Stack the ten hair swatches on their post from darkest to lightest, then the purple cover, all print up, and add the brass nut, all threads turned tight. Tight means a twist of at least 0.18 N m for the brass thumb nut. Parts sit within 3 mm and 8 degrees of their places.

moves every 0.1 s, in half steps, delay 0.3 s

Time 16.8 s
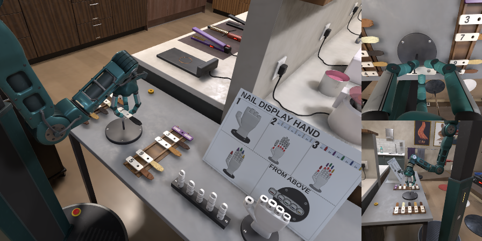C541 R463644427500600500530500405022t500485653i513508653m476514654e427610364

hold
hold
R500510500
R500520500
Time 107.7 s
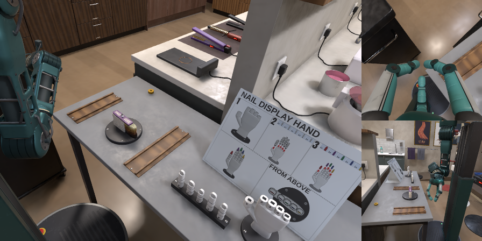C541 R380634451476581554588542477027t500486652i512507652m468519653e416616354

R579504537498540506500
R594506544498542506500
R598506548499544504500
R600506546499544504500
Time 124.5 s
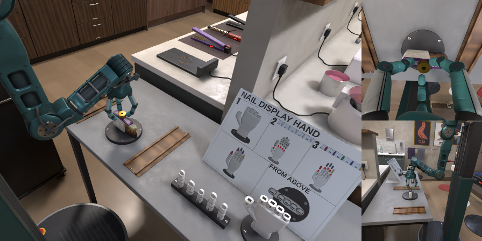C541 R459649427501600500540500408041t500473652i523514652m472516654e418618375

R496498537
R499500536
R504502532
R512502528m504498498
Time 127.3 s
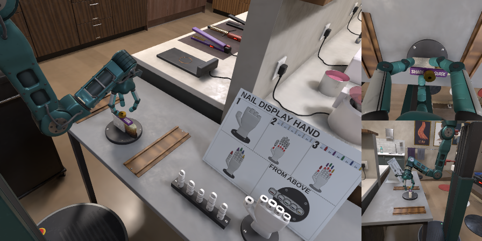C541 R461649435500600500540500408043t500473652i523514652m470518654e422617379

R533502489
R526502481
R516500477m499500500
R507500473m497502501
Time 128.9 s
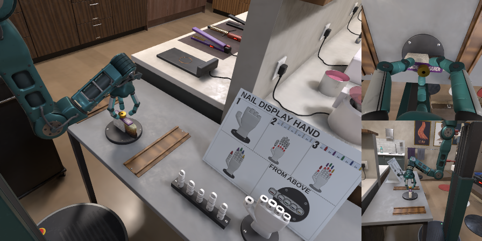C541 R460649430500600500540500408042t500473652i523514652m470517654e420618377

R515498523m507496498
R525500520m508495498
R530500514m508495498
R533500502m507496498
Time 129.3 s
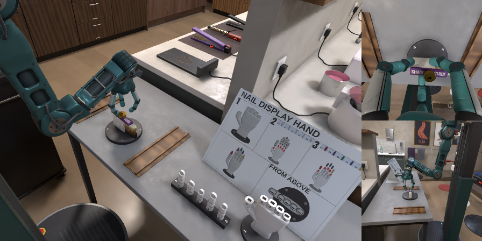C541 R461649435500600500540500408042t500473652i523514652m471517654e422617379

R531500490
R526500481
R516500477m499501500
R507500473m497502501
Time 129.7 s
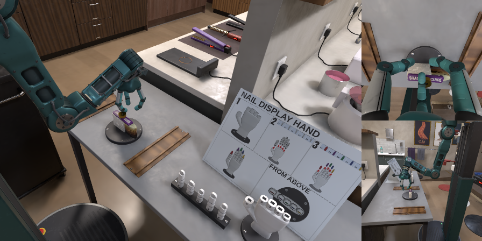C541 R466649438500600500540500408035t500473652i523514652m480512651e426617382

R500500473m495503502
R491500474m495503502
R483500476m494504502
R475502480m492504503
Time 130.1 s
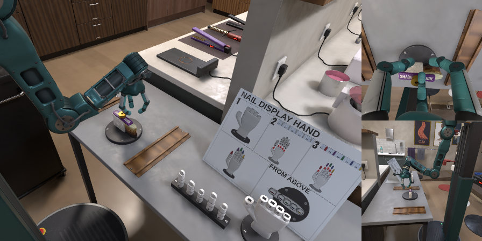C541 R470649432500600500540500408034t500473652i523514652m481511651e427617381

R468502487m491505503
R460500491m490506503
R452500495m489506503
R466500500
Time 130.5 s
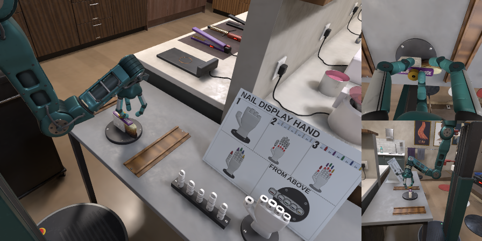C541 R468649428501600500540500408034t500473652i523514652m481511651e424617378

Rm501499499
Rm504497499
Rm505497499
hold
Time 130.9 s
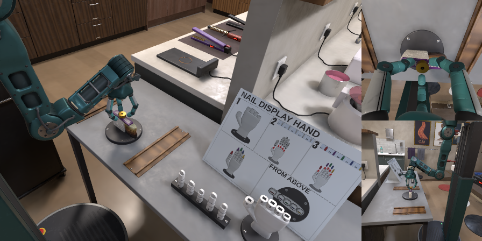C541 R460649426501600500540500408042t500473652i523514652m471517654e418618375

hold
R496500519
R497500535
R501502537
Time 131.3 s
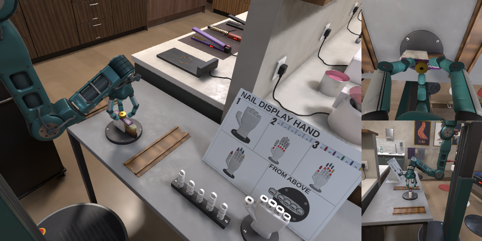C541 R460649426500600500540500408038t500473652i523514652m476514653e418618375

R504500532m502499499
R511500530m505497498
R517500524
R524500517m507496498
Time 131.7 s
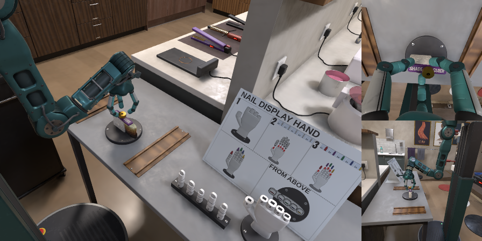C541 R460649433500600500540500408041t500473652i523514652m472516654e420618377

R529500511
R532500500m505497499
R530502489
R524500483m499500500
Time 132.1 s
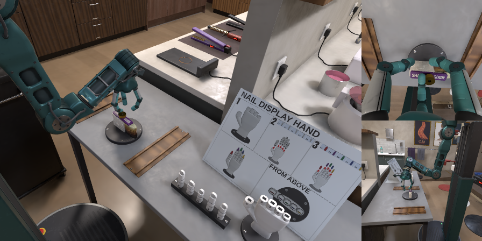C541 R463649438500600500540500408038t500473652i523514652m476514652e424617381

R515500479
R506500475m497502501
R500500473m497502501
R491500471m495503502
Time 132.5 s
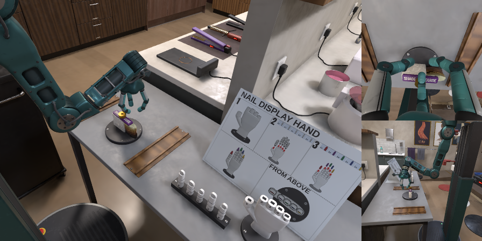C541 R469649435500600500540500408035t500473652i523514652m480512651e427616382

R484500474m494504502
R475502480m493504502
R468502490m491505503
R464502499m490506503
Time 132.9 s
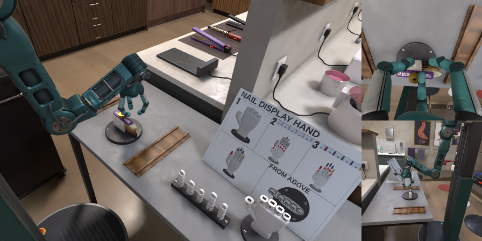C541 R469649430500600500540500408034t500473652i523514652m481511651e426617380

R459500510
R464500523m494504502
R476500530m499500500
R492502529m502499500
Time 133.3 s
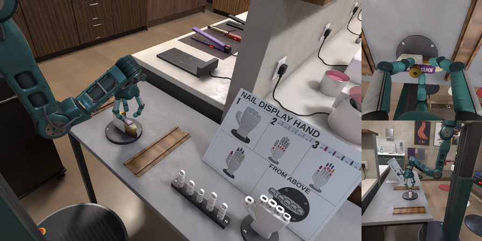C541 R464649427500600500540500408040t500473652i523514652m473515653e422618377

R503502527m505497499
R511500523
R515498523m506496498
R523500519m508495497
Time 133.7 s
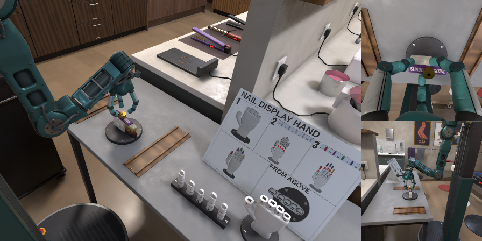C541 R460649433500600500540499408042t500473652i523514652m471517654e420618377

R528500513m508495497
R533500502m507496498
R531500490
R524500483
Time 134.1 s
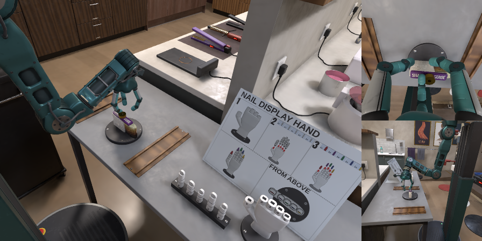C541 R463649437500600500540500408039t500473652i523514652m474515653e424617381

R516500477
R506500475m498501501
R500500473m497502501
R493500473m495503502
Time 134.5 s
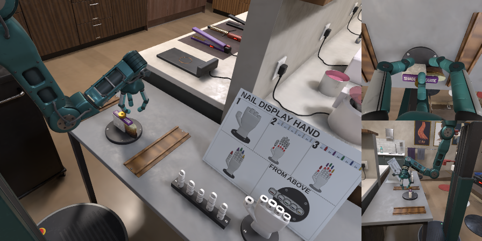C541 R469649435500600500540500408035t500473652i523514652m480512651e427616382

R483500476m493504502
R476500483m493504502
R469500488m491505503
R464500499m490506503
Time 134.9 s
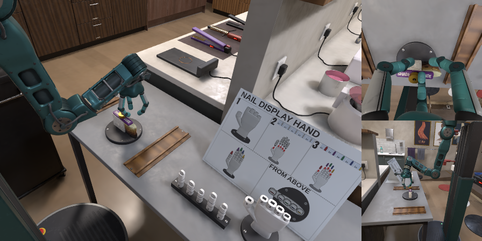C541 R469649430500600500540500408033t500473652i523514652m482511651e426617380

R459502510m489506503
R461500524m493504502
R475500529
R492502529m503498499
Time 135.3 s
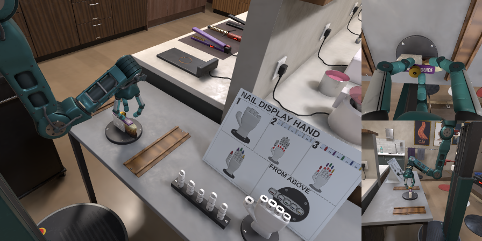C541 R465649427500600500540500408040t500473652i523514652m473515653e422618377

R505502528m505497499
R513500524
R517498522m506497498
R523500519m507496498
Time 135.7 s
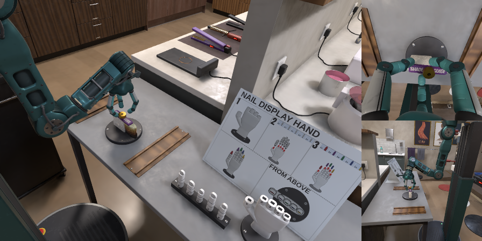C541 R460649433500600500540499408041t500473652i523514652m471517654e420618377

R528500513m508495497
R533500502m507496498
R531500490
R524500483m502499500
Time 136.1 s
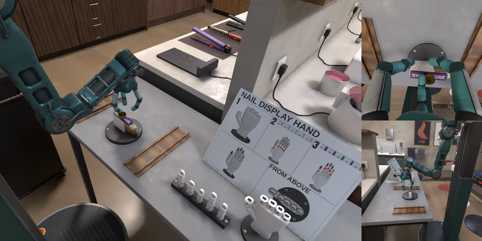C541 R463649437500600500540500408039t500473652i523514652m474515653e424617381

R516500477m498501501
R510500475m497502501
R507500473m497502501
R500500466m496502501
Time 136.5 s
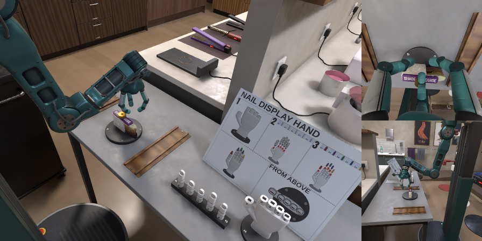C541 R469649435500600500540500408035t500473652i523514652m480512651e427616382

R493498465
R477498477
R464500489
R457502499
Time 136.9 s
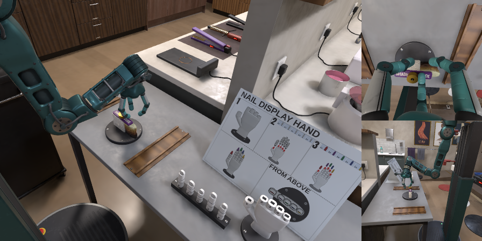C541 R470649429500600500540500408037t500473652i523514652m477513652e426617380

R460502501
R476502503m501499500
hold
R500500500
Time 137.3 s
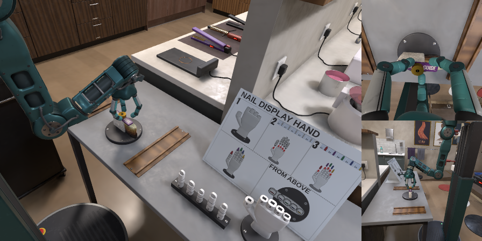C541 R462649426500600500540500408038t500473652i523514652m475514652e420618376

hold
R500500503
R500498517
R498498533
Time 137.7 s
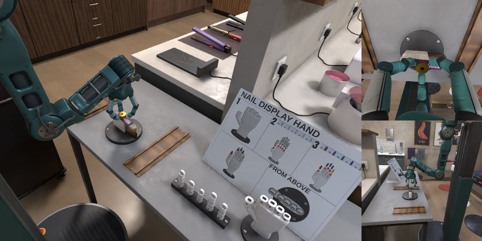C541 R460650426500600500540500408037t500473652i523514652m476514652e418618375

R499500536
R504500532
R511500530m505497498
R519500526m506496498
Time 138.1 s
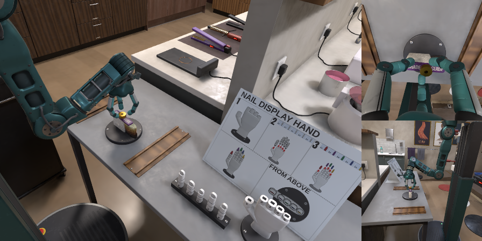C541 R460649431500600500540500408040t500473652i523514652m473516653e419618376

R526500519m507496498
R529500511m506496498
R530500499
R527500490
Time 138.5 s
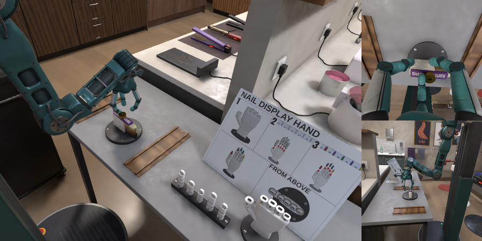C541 R462649437500600500540500408039t500473652i523514652m474515653e423617380

R523498485m499501501
R517500480m497502501
R511500474
R506500470
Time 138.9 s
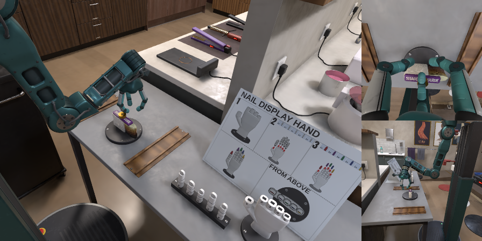C541 R468649436500600500540500408035t500473652i523514652m479512651e427616382

R500500466
R492500467
R477500477
R465500490
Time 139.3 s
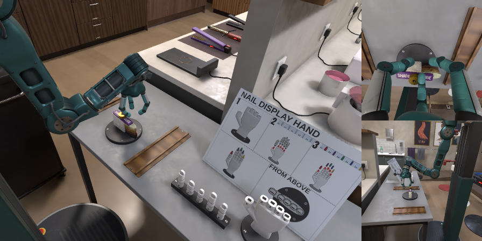C541 R470649430500600500540500408037t500473652i523514652m477513652e427617381

R462500505
R468500517
R475500524
R482500529
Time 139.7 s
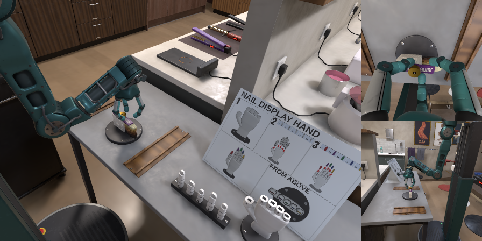C541 R465649426500600500540500408037t500473652i523514652m476514652e422618377

R491500530m505497499
R501500533
R511500530m506496499
R519500526
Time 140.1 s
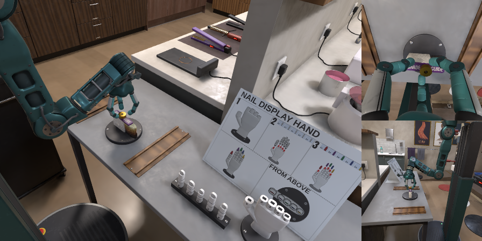C541 R460649431500600499540499408041t500473652i523514652m472516653e420618377

R526500519m507496498
R530500509m504498499
R529500501m499500500
R525500493
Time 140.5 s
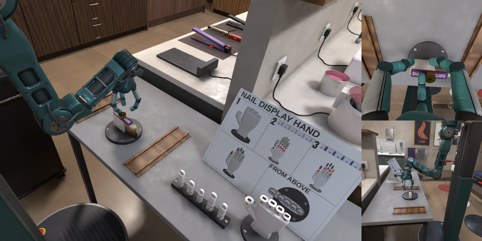C541 R462649437500600500540500408037t500473652i523514652m477513653e423617380

R520500485m497502500
R518500478
R513500472m497502501
R508500471
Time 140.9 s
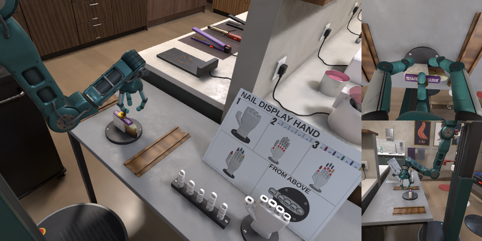C541 R468649437500600500540500408036t500473652i523514652m479512652e427616382

R499500467m497502501
R490498466m499501500
R476500475
R465500490m501500500
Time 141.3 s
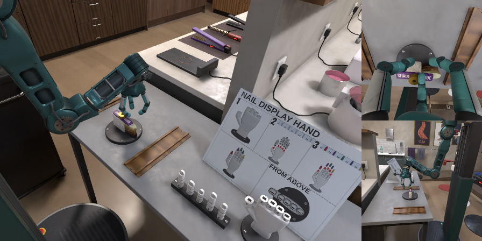C541 R470649431500600500540500408037t500473652i523514652m476514652e427617381

R464500506
R470500518
R477500523
R483500527m504498499
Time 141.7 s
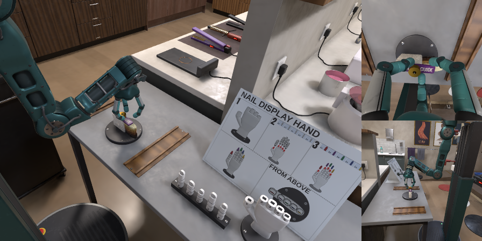C541 R465649426500600500540500408038t500473652i523514652m475514653e422618377

R491500530
R501500533m506496498
R511500530m507496498
R519500526m507496498
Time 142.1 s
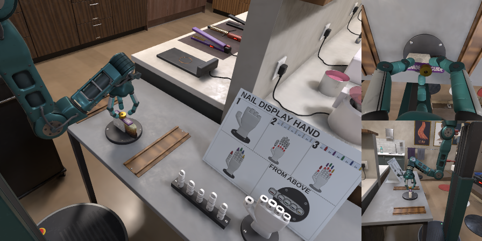C541 R460649431500600500540499408040t500473652i523514652m472516654e420618377

R524500517
R529500508m504498499
R529500501m499501500
R526500494m497502501
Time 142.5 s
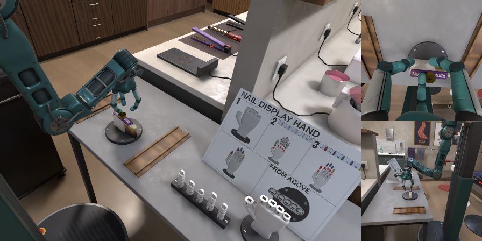C541 R462649437500600500540500408036t500473652i523514652m478513652e423617380

R520500485
R515500479
R513500472
R509500470
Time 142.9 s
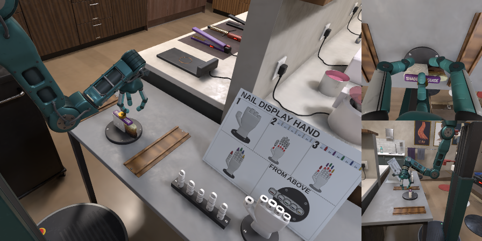C541 R468649437500600500540500408036t500473652i523514652m478513652e427616382

R500500466m497501500
R490500466
R475500477m499500500
R464500489
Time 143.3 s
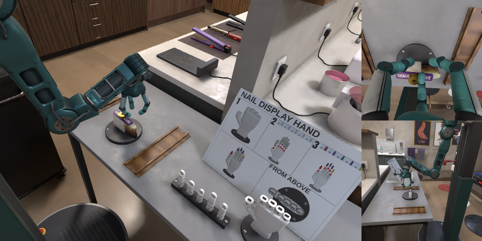C541 R470649430500600500540500408037t500473652i523514652m477513652e427617381

R460500498
R462502502
R476502503m501499500
hold
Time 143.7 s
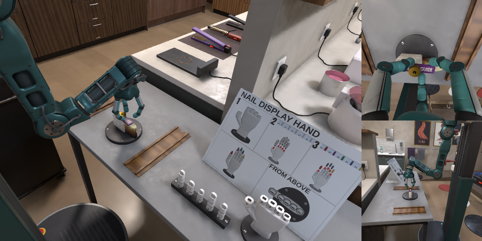C541 R465649426500600500540500408038t500473652i523514652m476514652e422618377

R500500500
hold
R500500503
R499498519
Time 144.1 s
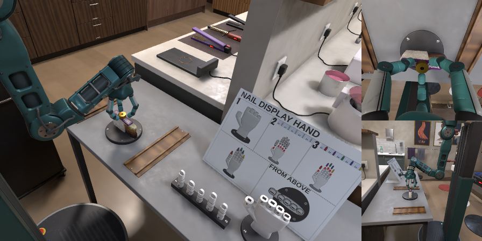C541 R460650426500600500540500408037t500473652i523514652m476514652e418618375

R498498533
R499498536
R503500534
R511500530m505497498
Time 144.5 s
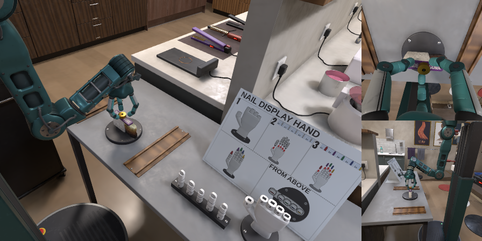C541 R460649429500600500540500408039t500473652i523514652m475515653e419618376

R517500524
R524500517m505497498
R529500508
R530500499m501499500
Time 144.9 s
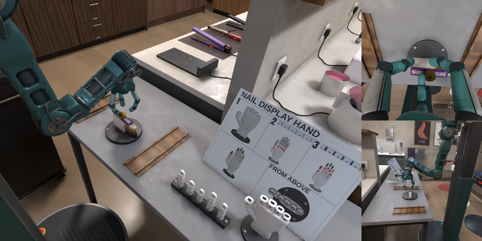C541 R461649436500600500540500408039t500473652i523514652m474515653e422617379

R526502491m499501501
R520500485
R515500479m498501501
R511500474
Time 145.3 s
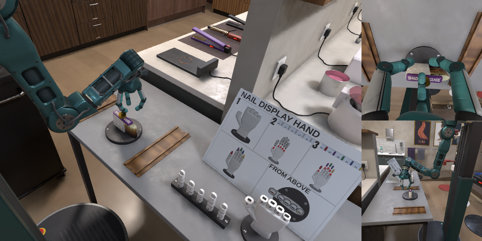C541 R467649437500600500540500408036t500473652i523514652m478513651e426617382

R506500470m497502501
R500500466
R490500466m497502501
R476500478m499500500
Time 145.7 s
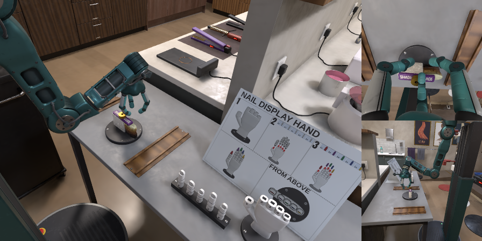C541 R470649432500600500540500408036t500473652i523514652m478513652e427616381

R464500489m501500500
R458500497
R462502502
R476502503
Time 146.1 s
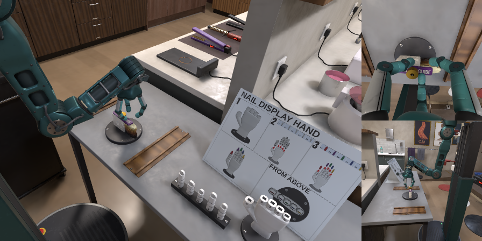C541 R467649426500600500540500408038t500473652i523514652m475514653e423617378

hold
hold
hold
hold
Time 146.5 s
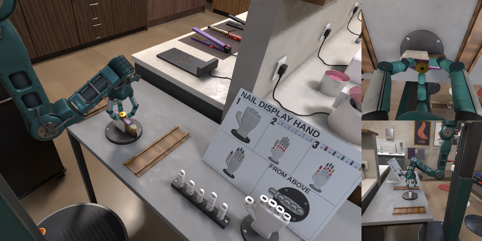C541 R460650426500600500540500408038t500473652i523514652m476514653e418618375

Rt500502501i499499501m503498500
R498498499t500504501i497498501m505497500
Rt500505500i496498500
Rt500506500i495497500m505497500
Rt500505500i495497500m504498500
